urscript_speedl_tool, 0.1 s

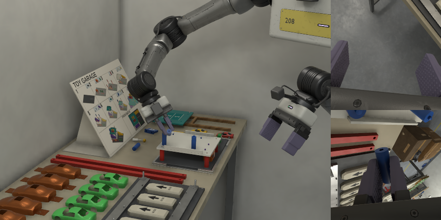R 18 581 1555, 52 80 -31, 85 -46 25, 14. L 292 463 1170, -53 82 -21, -36 0 93, 94. Base. Camera 724, 1 31 95, 100 -2 0

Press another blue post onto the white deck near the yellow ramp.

speedl(in_tool([0.054, 0.096, -0.016, -0.23, -1.05, -0.43]), a=5) # right
rq_move(255) # right
speedl(in_tool([0.000, 0.000, 0.000, 0.00, 0.00, 0.00]), a=5) # left
rq_move(0) # left
set_base([0.000, 0.000, 0.00])
